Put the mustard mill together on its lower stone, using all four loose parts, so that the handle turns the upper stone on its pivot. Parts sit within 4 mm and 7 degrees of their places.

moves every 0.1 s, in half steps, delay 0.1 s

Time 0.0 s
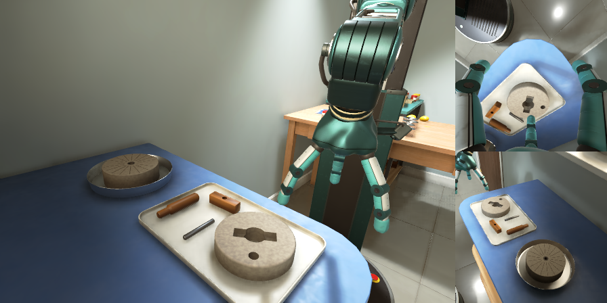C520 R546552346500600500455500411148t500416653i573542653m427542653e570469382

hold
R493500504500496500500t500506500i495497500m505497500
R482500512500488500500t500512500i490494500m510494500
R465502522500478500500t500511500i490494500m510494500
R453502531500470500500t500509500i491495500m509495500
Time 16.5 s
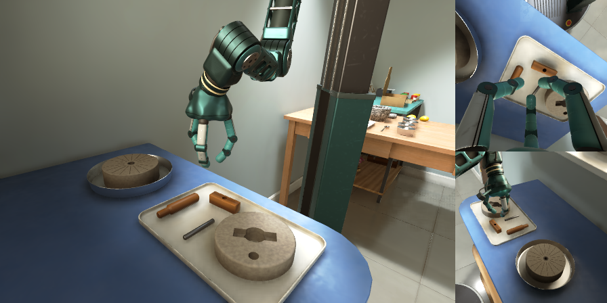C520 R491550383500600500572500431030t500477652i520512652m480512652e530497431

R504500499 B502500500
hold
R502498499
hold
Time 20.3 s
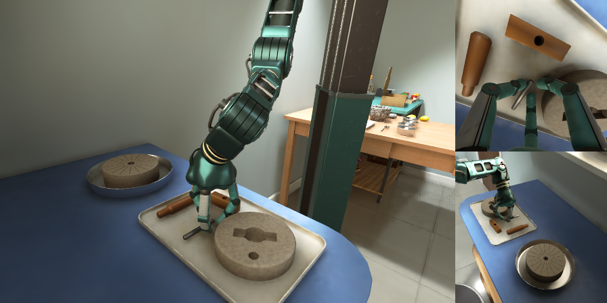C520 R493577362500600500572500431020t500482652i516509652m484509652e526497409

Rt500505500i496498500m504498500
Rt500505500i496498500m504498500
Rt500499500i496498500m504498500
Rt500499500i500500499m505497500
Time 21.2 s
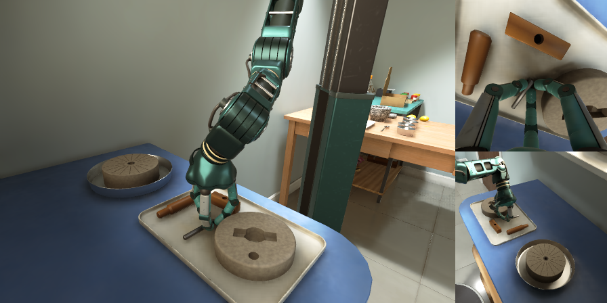C520 R493577361500600499572500431011t500484653i513508652m491505653e526497409

Ri493496496
Rt500508497
Rt500507497
hold
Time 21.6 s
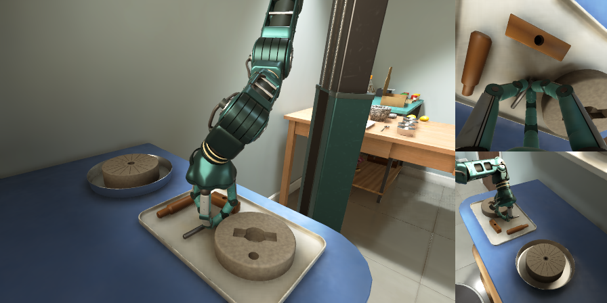C520 R493577362500600500572500431005t500485653i509505650m494504652e526497409

hold
R499488504502498499500
R497472505504496499500
R488460513510490503500
R479460526519482505500
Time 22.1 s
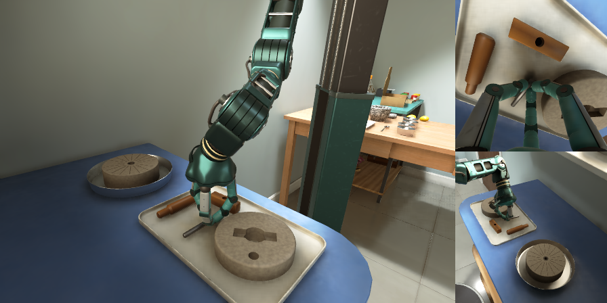C520 R493575362500600501573501432005t500485653i509505650m494503652e526498410

R473464534526478505500
R470466536530476506500
R468468537531474506500
R467470539531474506500
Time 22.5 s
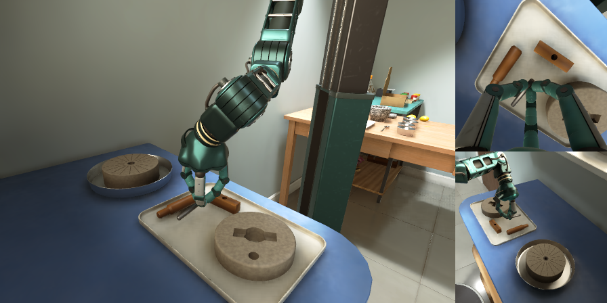C520 R488567369496598517582513445005t500485653i509505650m494503652e526499411

R467470539531474506500
R467472539531474506500
R466474537531474506500
R466478535531474506500
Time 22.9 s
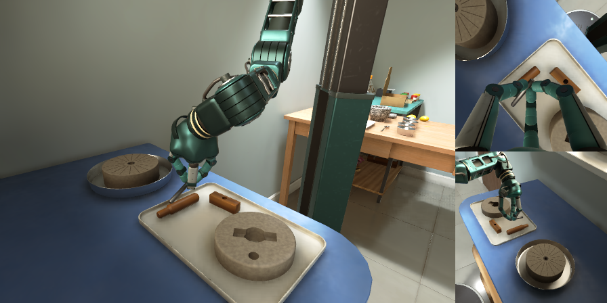C520 R480561377486592537590527466005t500485653i509505650m494503652e525499411

R465482532530474506500
R463484532530474506500
R463484532530474506500
R465486532530474506500
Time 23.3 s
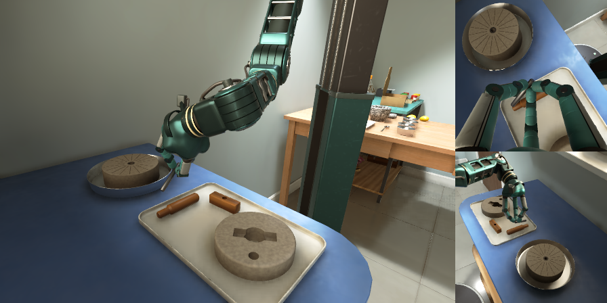C520 R472556385475581552593536490005t500485653i509505650m494503652e525501413

R465486530530474506500
R465486530531474506500
R463484530531474506500
R465486530532474504500
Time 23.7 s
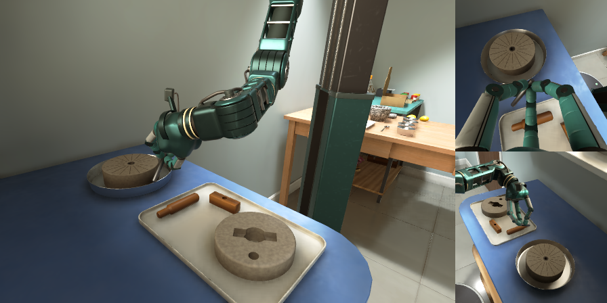C520 R464553391461567563591539515005t500485653i509505650m494503652e526505418

R468486529532476504500
R468488527531476506500
R468490527531474506500
R468490529531474506500
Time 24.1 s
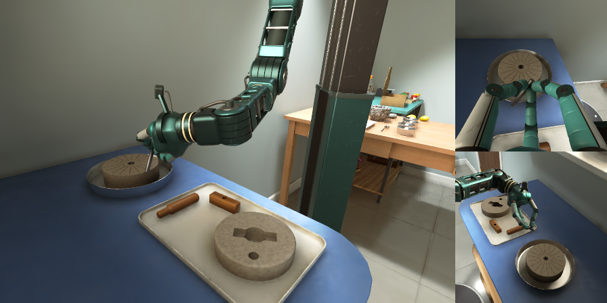C520 R457550397447551568585536539005t500485653i509505650m494503652e527509424

R466492528532474504500
R463494530530476504500
R463496532531476506500
R465498530531474506500
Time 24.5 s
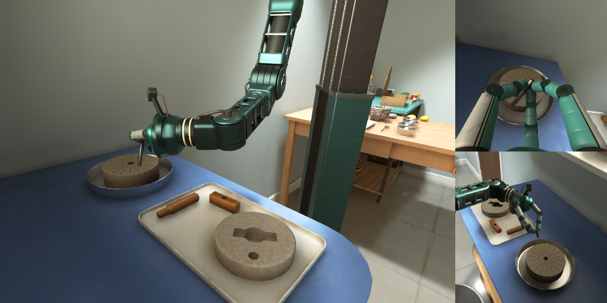C520 R449547403433533567575527561005t500485653i509505650m494503652e528514432

R467500531532474504500
R469502531530474504500
R472506530530474504500
R476508527530476504500
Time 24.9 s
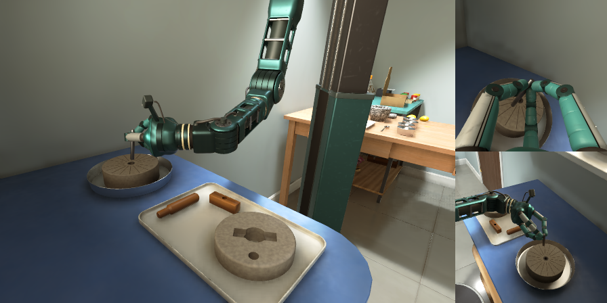C520 R442547409421516559561514578005t500485653i509505650m494503652e530518442

R484510523526480503500
R489514518522484502500
R495520511516488500500
R498526508511492499500
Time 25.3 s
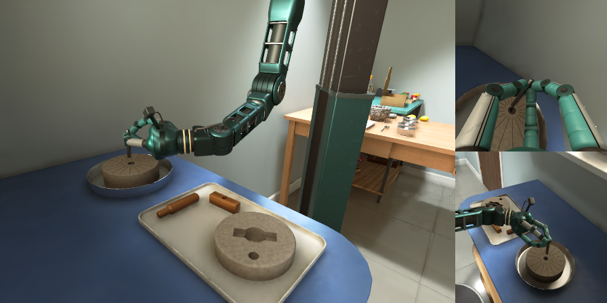C520 R437548413413504549549499587005t500485653i509505650m494503652e532520449

R499518504
R499508502500498500500
hold
hold
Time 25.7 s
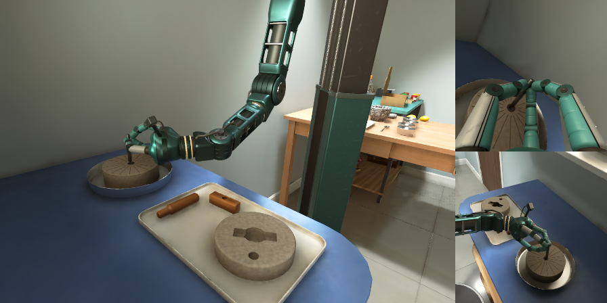C520 R437552414411502546545495589005t500485653i509505650m494503652e532520450

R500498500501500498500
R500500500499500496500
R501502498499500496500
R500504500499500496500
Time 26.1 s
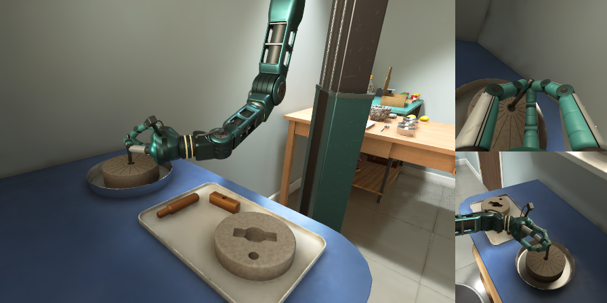C520 R437552414411503545545494589005t500485653i509505650m494503652e533520451

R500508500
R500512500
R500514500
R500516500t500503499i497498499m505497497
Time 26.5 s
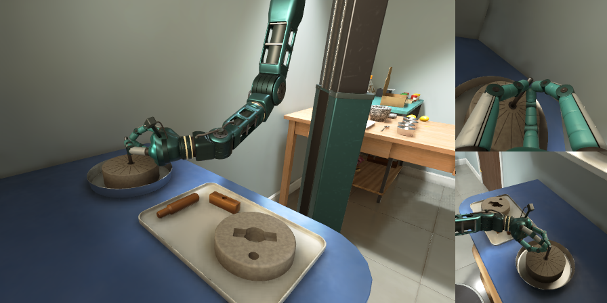C520 R437554414411505545545494589001t500489651i509505650m495503651e532520450

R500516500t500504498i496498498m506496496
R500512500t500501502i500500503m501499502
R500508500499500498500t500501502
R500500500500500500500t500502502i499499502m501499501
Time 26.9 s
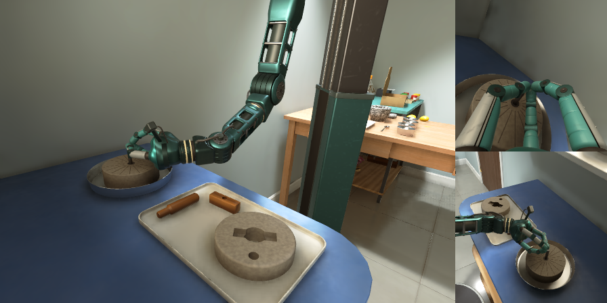C520 R437556414411505545545494589000t500490651i509505651m495503652e531520449

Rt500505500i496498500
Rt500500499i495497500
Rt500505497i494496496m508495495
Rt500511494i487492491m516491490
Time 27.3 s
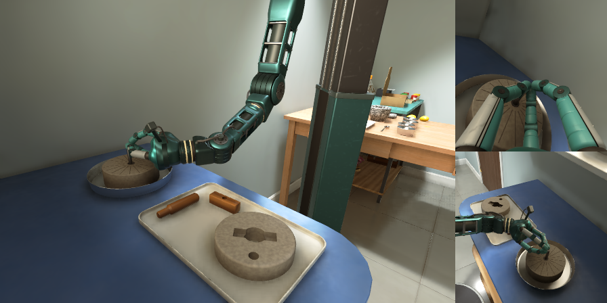C520 R437556414411504545545494589000t500491653i508505654m494504654e531520449

Rt500517491i481489485m523487484
R507490496t500517490i481489485m523487483
R518478488498500499500t500513493i484491489m518489487
R535478468489502493500t500512493i485492490
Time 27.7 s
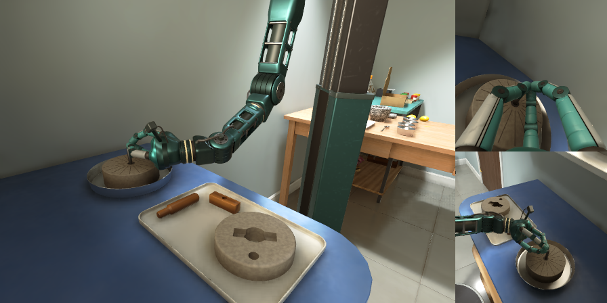C520 R437555413411504545545494589000t500493652i506504652m495503653e532520449

R553486448481504487500t500514492i484491488m520489485
R565500432474504479500t500515491i482489487m522487484
R569512427474504475500i481489486
R570516427474504473500t500504498i492495495m511494493
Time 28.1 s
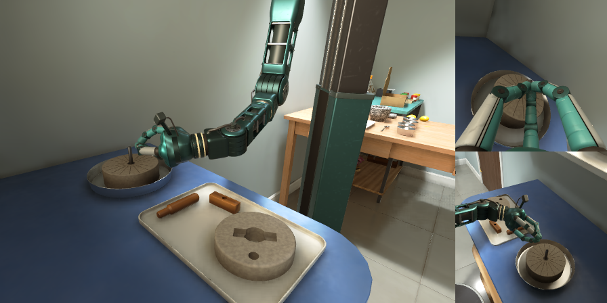C520 R448553404413518546546500589000t500493652i506504652m495503653e535520448

R572516428475504471500t500468508i525515508m475514507
R576510431475504471500t500438505i555531505m442534503
R578502429475504471500t500436502i562536501m435537500
R576494431477504469500t500455494i547527493m452528493
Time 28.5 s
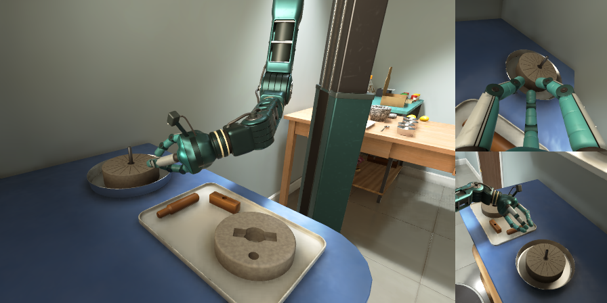C520 R463557389420543542549506587047t500464659i526515659m475514660e537519442

R573486432477504469500t500476494
R568482437477502469500t500488496i509505496
R565482440477502467500
R560484443477502467500
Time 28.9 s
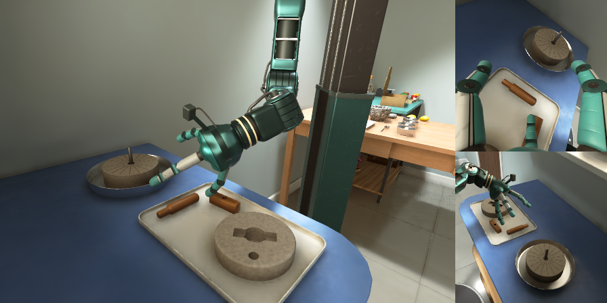C520 R479555375433565535553509584148t500417653i572542653m428542653e539517435

R559486447480500466500
R556492452482496466500
R551496453484494465500t500501500
R548502457484494465500
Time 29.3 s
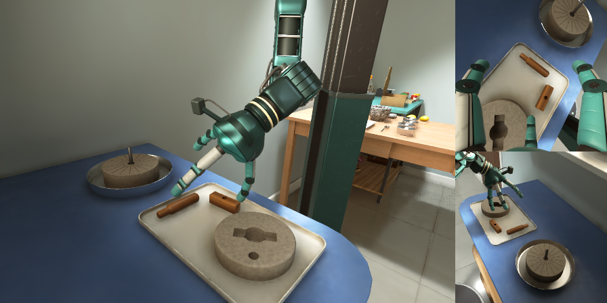C520 R492553364451584524554508584148t500415652i573542653m427542653e540514430

R546506458484494465500
R544512460484492465500
R543518462484492465500
R541526463486492465500
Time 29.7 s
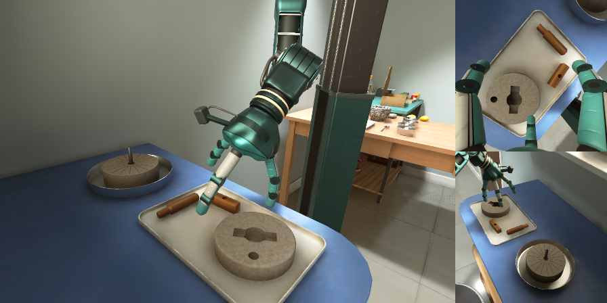C520 R503555355472595512551504586148t500416653i573542653m427542653e538513427

R538532464486492465500
R532532471487492472500
R526530480491494479500
R515520489495498488500
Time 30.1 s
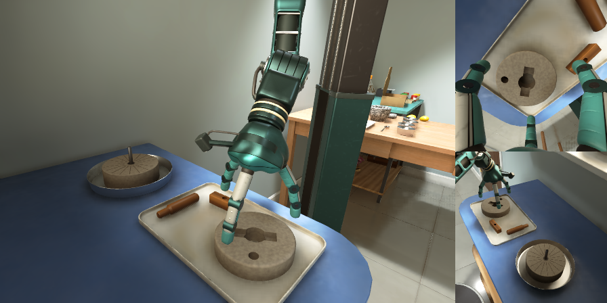C520 R512561348495600503547500588148t500416653i573542653m427542653e536512426

hold
R502500501498500499500
hold
hold
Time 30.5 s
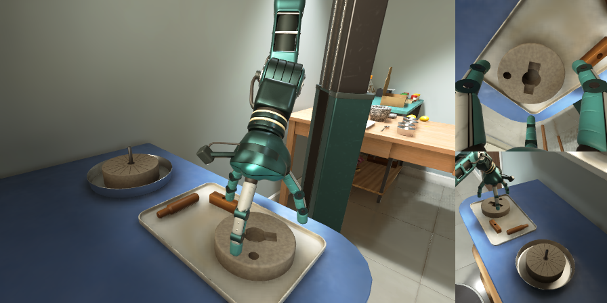C520 R514563346500600500546500589148t500416653i573542653m427542653e536512426

Rt500497499i502501499m498501499
Rt500490494i509505495m492505495
Rt500482489i516509490m484509490
Rt500480485i519511486m481511486
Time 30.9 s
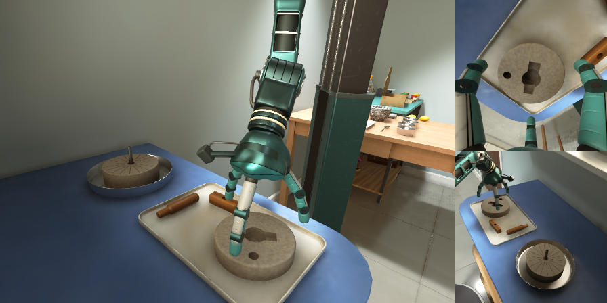C520 R514563346500600500546500589148t500410649i577545650m423545650e536512426

Rt500485488i515508489
hold
hold
hold
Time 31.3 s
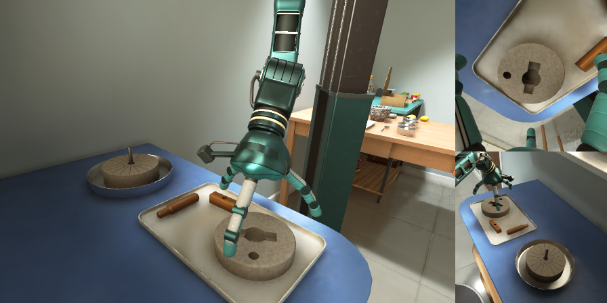C520 R514563346500600500546500589148t500392636i594554638m406554638e536512426

R502518501t500504503i499500500m501500500
R502538501t500507506i494496503m506496504
R501552502i490494507m510494507
R500552500i496498502m505497503
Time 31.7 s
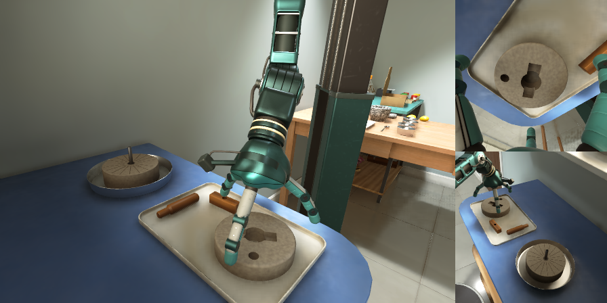C520 R514568346500600500546500589148t500396639i591552640m409552640e536512426

R500542500t500504503i497498502m503498502
R500528500t500504503i497498502m502499502
R500514500t500500499i498499502m501499501
Rt500505502i490494505m510494505
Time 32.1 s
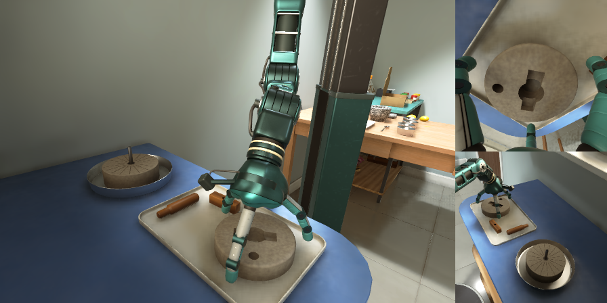C520 R514576346500600500546500589148t500401643i586549643m414550643e536512426

Rt500501501i499499501m501499501
Rt500503502i495497503m506497503
Rt500509504i487492506m514492506
Rt500502502i499499502m501499502
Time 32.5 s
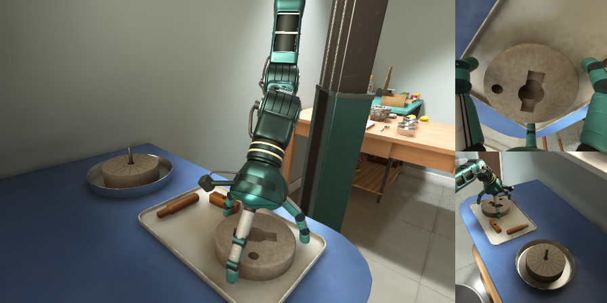C520 R514576346500600500546500589148t500403644i581547646m420546646e536512426

Rt500505505i497499503m502499503
Rt500507506i497498503m503498503
Rt500510505i492495503m508495503
Rt500512503i491495502m509495502
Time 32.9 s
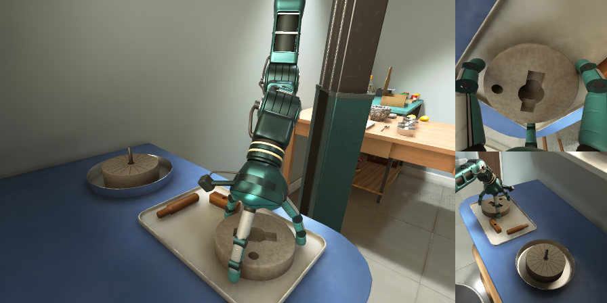C520 R514576346500600500546500589148t500412651i574543651m426543651e536512426

Rt500510501
Rt500503501i489494504m510494504
Rt500512504i474485506m526485506
Rt500524505i460477504m540477504
